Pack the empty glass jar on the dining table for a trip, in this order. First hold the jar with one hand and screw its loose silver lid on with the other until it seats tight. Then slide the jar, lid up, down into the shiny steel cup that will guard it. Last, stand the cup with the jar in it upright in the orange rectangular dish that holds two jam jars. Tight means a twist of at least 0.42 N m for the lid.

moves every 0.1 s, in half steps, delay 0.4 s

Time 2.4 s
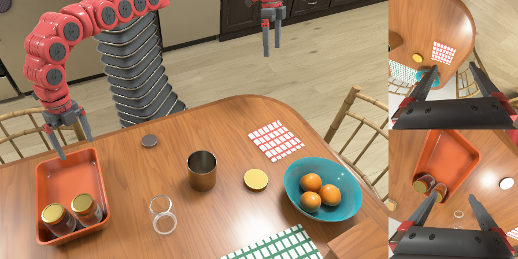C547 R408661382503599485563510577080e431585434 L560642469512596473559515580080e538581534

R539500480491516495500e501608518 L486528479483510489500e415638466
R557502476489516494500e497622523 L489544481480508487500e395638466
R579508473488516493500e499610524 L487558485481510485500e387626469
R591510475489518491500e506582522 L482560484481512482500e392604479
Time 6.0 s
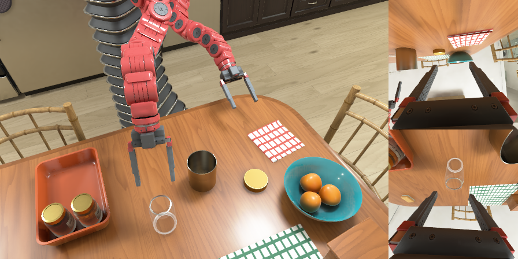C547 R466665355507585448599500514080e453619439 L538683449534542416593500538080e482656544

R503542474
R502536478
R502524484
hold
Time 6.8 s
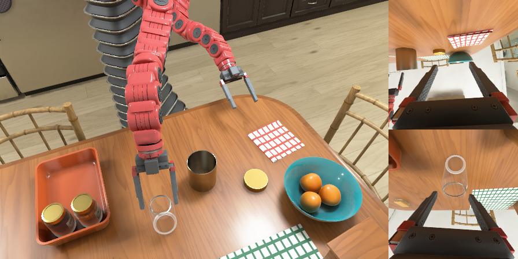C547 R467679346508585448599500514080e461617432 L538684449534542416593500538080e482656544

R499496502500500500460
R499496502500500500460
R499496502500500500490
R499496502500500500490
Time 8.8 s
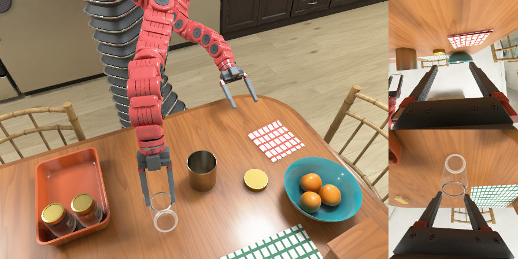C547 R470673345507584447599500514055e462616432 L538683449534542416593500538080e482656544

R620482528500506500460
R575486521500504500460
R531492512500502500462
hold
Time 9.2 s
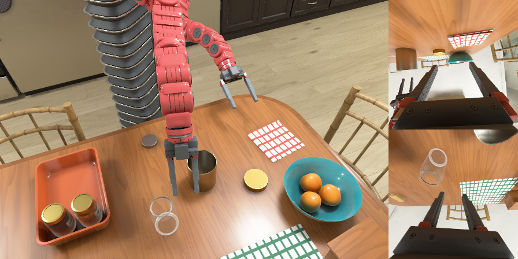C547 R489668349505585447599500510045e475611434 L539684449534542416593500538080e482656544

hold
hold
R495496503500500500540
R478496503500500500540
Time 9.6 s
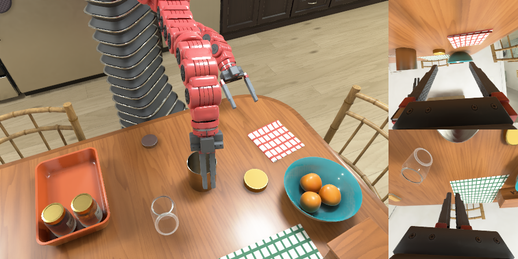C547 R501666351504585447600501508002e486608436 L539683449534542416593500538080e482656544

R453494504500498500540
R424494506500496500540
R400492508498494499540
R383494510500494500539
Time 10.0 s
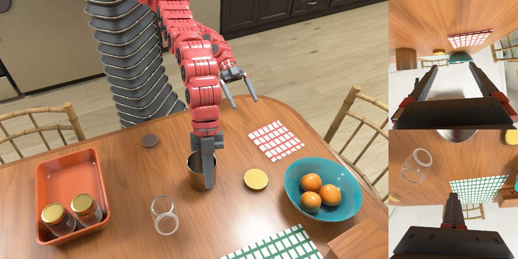C547 R501666351504585447600500508005e486607437 L539684449534542416593500538080e482656544

R377490508500492500500
R379498505
R389506499500494500500
R416530487500496500500
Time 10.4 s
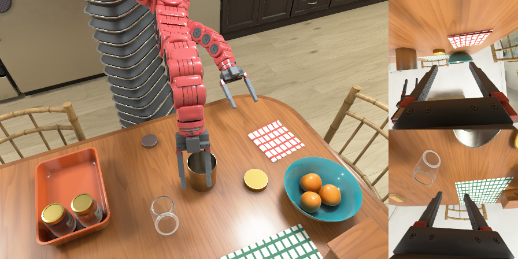C547 R488666352505585447599500510069e475613437 L538684449534542416593500538080e482656544

R450546473
R479554468
R498554468
R501548473
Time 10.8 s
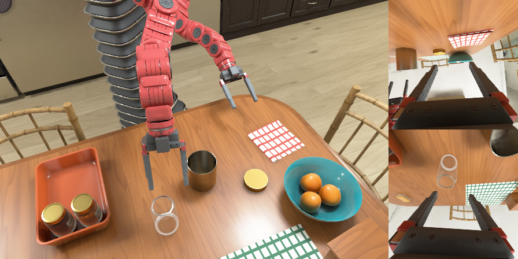C547 R472666352507585448599500513080e464615437 L538683449534542416593500538080e482656544

R504538475
R504526485
R502512491
hold
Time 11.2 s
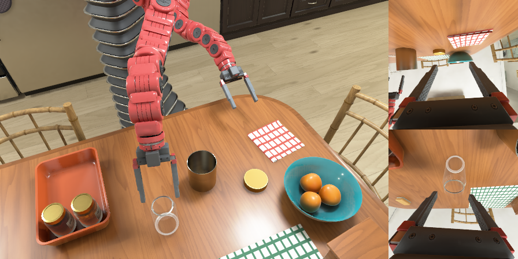C547 R468675347507585448599500514080e461616434 L539684449534542416593500538080e482656544

R500496500498500499460
R499494502498500499460
R499494502500500500460
R499496502500500500460
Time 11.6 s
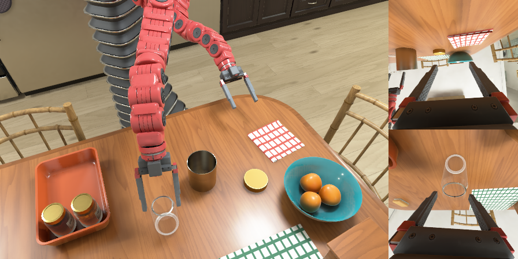C547 R469679345507585448599500514080e463615430 L538684449534542416593500538080e482656544

R500496503500500500460
R499496502500500500490
R499496502500500500490
R499496502500500500490
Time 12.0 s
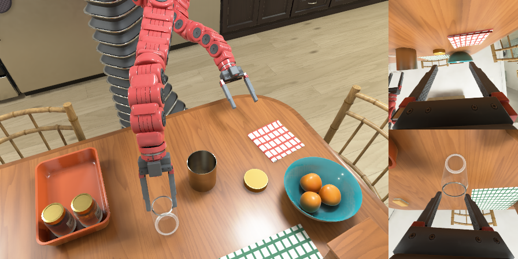C547 R469679344507585448599500514055e463614430 L538683449534542416593500538080e482656544

hold
R499496504
hold
hold
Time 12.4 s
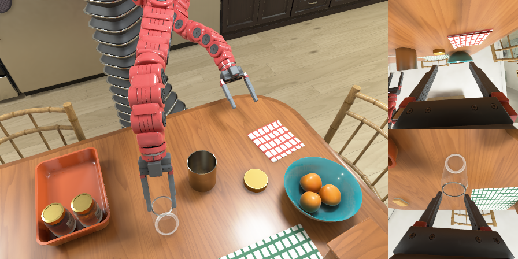C547 R469679344507585448599500514055e463614430 L538683449534542416593500538080e482656544

hold
hold
hold
R498476503
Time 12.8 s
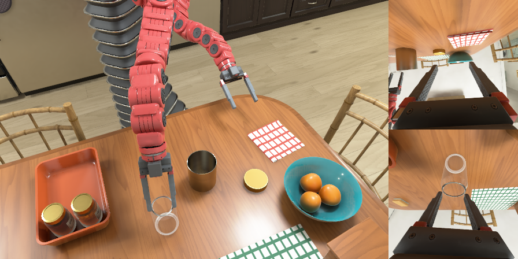C547 R469679344507585448599500514055e463614430 L539684449534542416593500538080e482656544

R500456503498500499500
R511438506
R528432509
R560444517500502500500
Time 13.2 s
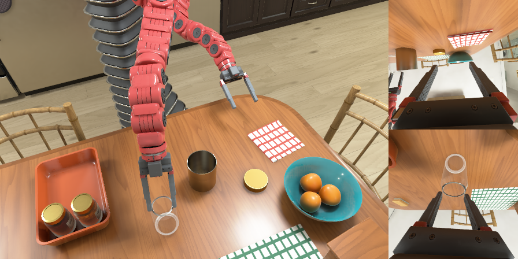C547 R469679344507585448599500514055e463614430 L538684449534542416593500538080e482656544

R591456520500504500500
R615468525500506500500
R632476530498508499500
R636478533498508499500
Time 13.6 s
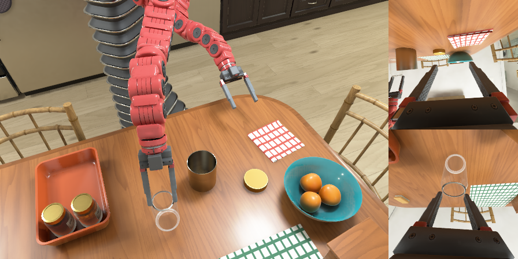C547 R471672345507585447599500514055e464612431 L538683449534542416593500538080e482656544

R638480537498508499500
R637482546500508500500
R631484557500510500500
R623486574501512498500
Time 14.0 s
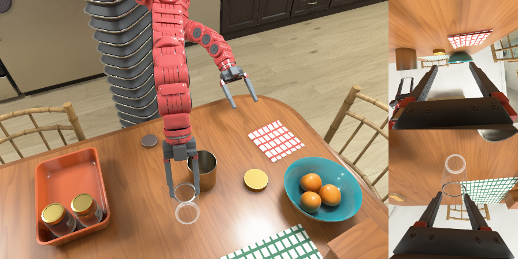C547 R490667348505585447599500510055e478608434 L539684449535542416592500538080e482656544

R615488587500514497500
R602488603498514499500
R593492618498516499500
R577498632500516500500
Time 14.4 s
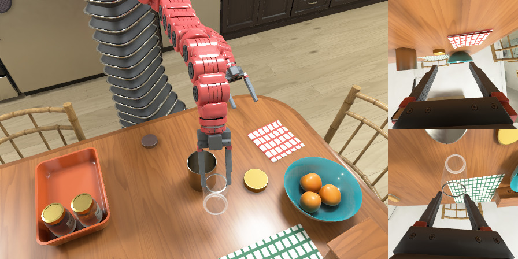C547 R508665354503585447600500506055e490607438 L539684449534542416593500538080e482656544

R566500643500516500500
R555504650500516500500
R547506654502518501500
R543506656502518501500
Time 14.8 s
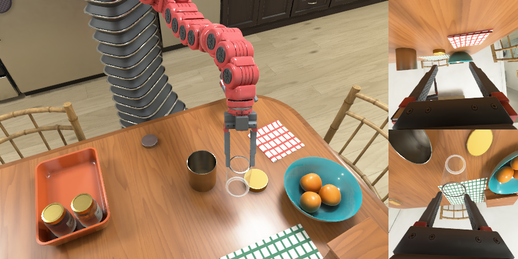C547 R526664371499585447600499497055e502614451 L538684449534542416593500538080e482656544

R540506651503518500500
R533510633501514498500
R527512608500510500500
R522516589500508500500e511514547 Le504500498
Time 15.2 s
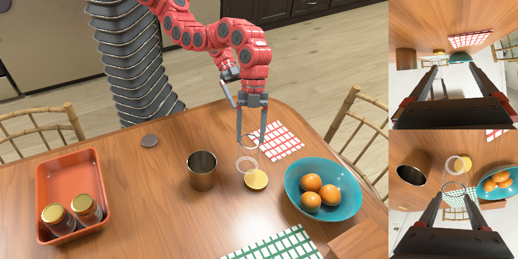C547 R533665391495584447599500490055e504621460 L538684449534542416593500538080e482656544

R521520583e504502541 L501500496e503498500
R524528590500506500500e498498542 L508506481e510500497
R527532592e500502546 L515514461e543498478
R526534587e504506544 L523522444e540498481
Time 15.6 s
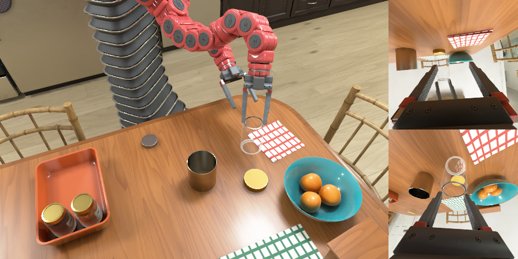C547 R539667410492585447599499483055e507627471 L539684449534542416593500538080e482656544

R521530567e504506537 L526528434e578490462
R512518543 L527528437
L524526443
L518524448
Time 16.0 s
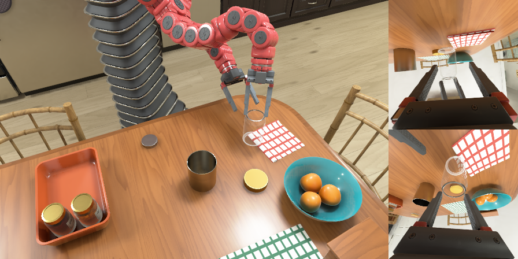C547 R542671423490585448598499480054e507628478 L540685446535542416592500538080e484657543

L518524451
L517524455
L518516461
L513508474
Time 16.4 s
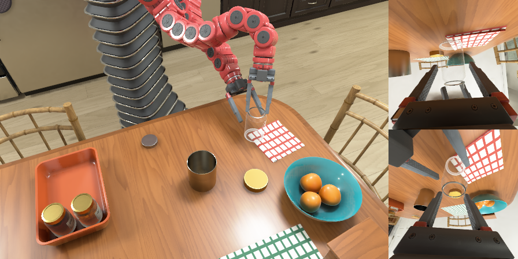C547 R545675429490585448598499480054e507629482 L544690436535542416592500538080e494656538

hold
hold
L499496502500500500460
L499496502500500500460
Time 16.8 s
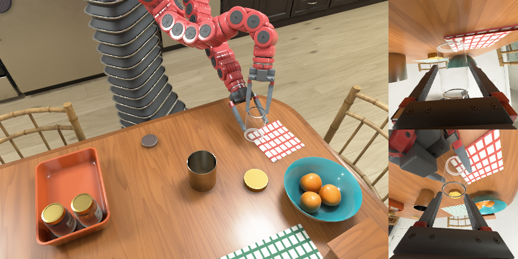C547 R545675429490585448598499480054e507629482 L547693429535542416592500538080e504654532

L499496502500500500460
R498496503 L500496503500500500460
L500496503500500500490
L500496503500500500490
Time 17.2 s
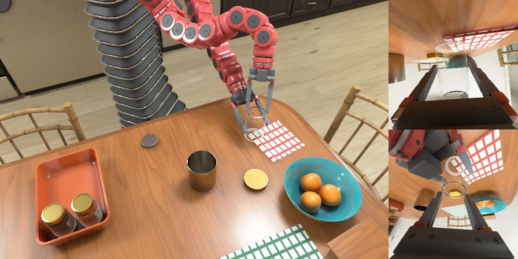C547 R545675429490585448598499480054e507629482 L547694428534542416593500538071e506653531

L500496503500500500490
hold
hold
hold
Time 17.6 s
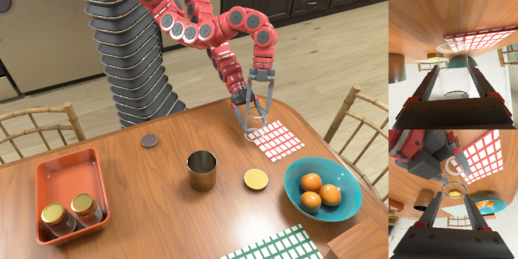C547 R545675429490585448598499480054e507629482 L547694428534542416593500538071e505653531

hold
R498496503502500501526
hold
hold
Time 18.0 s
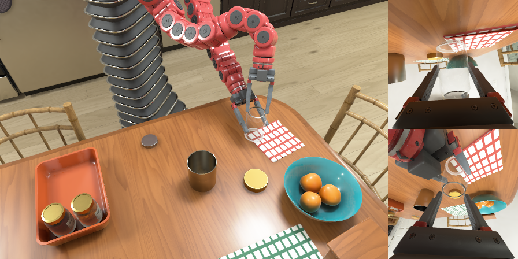C547 R545675429490585448598499480054e507629482 L547694428534542416593500538071e506653531

hold
hold
R499498502
R499490502
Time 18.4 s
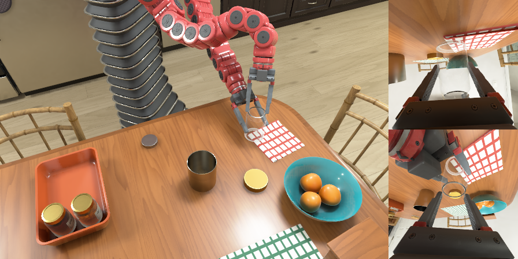C547 R545675429490585448598499480063e507629482 L547694428534542416593500538071e506653531

R500468500499500502500
R495448496502496504500
R483440486508482506500
R467448474515466507500
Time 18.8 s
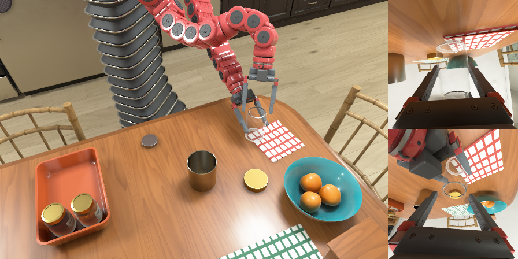C547 R545675429490585448598500480080e507629482 L547694428534542416593500538071e506653531

R448470462521450509500
R437488458524440509500
R428502459524432509500
R421512461523428510500
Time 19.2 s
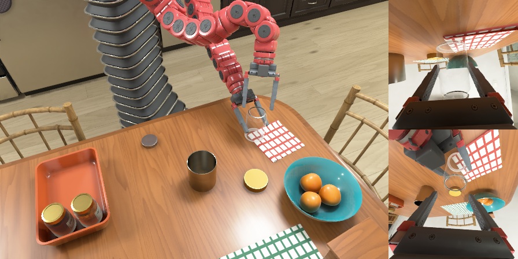C547 R543668428491586450599503487080e506622479 L547694428534542416593500538071e506653531

R416524465520426510500e384520421 L499494504502500501500e501498498
R411538471516426512500e388536435 L498494506e506490499
R404554473512426514500e391552450 L498494506503500502500e505490497
R399564479508426516500 L498496506506500502500
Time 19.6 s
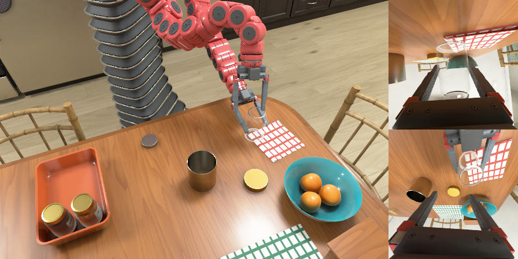C547 R535667422500591458599507515080e494619469 L547694427534542416593500538071e506653530

R394574486506428518500 L499496507506500502500
R389574492505428519500 L498494509506500502500
R385568501505428519500
R383556507507426521500e400536501 L497496508503500502500
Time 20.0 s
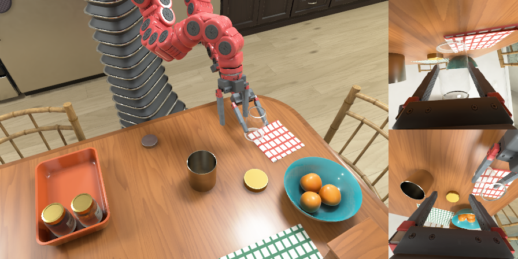C547 R520674416509595469582511556080e472625457 L547694428534544417593500538071e506652531

R379546515507426521500
R377536521508426522500
R373524525508428522500
R374514531510428520500 L499496502
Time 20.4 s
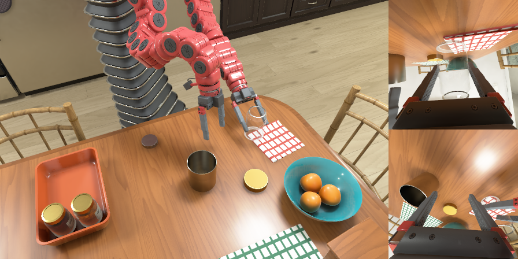C547 R506684415510596474559516579080e459629456 L547694429534547418593500538071e506651530

R372510534512428520500e410502514
R370508536514426518500e415504515
R370506536515426517500
R372504534516426515500
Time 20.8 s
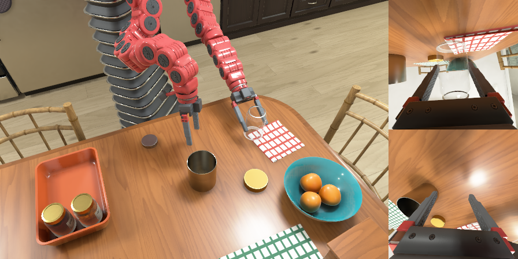C547 R487690418508598481523517596080e444633457 L547694429533548419592500538071e506651530

R373502535516428512500 L499496504
R382502534516434512500
R403502530514444508500
R426500523511458506500
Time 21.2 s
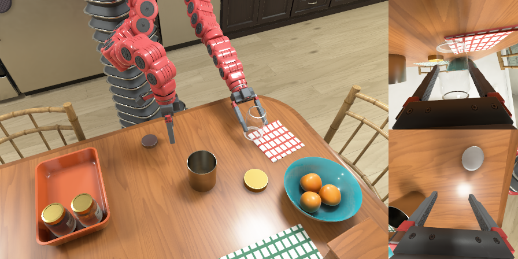C547 R468692423504599490484511598080e430633460 L547694429533548419592500538071e506651530

hold
R478498508
hold
R498498503500498500500
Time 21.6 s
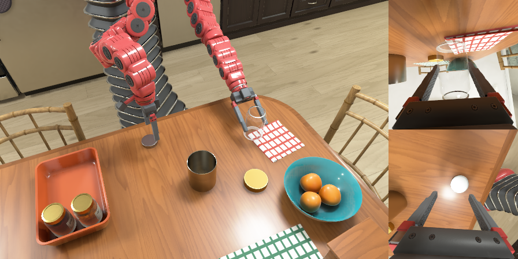C547 R450692428500600499450501586080e417631464 L547694429533548419593500538071e506651530

hold
hold
hold
R499516504
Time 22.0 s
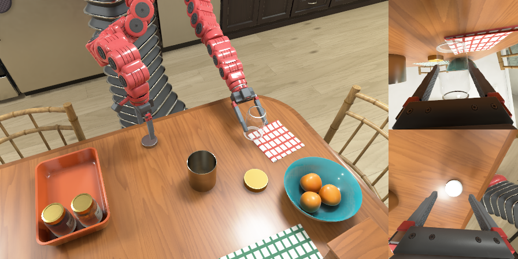C547 R447692428500600500445499584080e415630465 L547694429533548419592500538071e506651530

R501534506e508530509
R499556507e510544516
R501564508497500500500
R498564506
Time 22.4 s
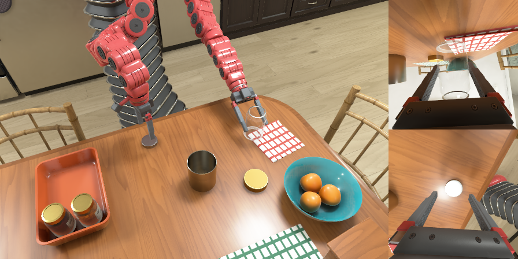C547 R447693428500600500445500584080e415631465 L547694429533548419592500538071e506651530

R499560504e512544517
R498554503e513544513
R500544503e514542511
R499530502e511526506
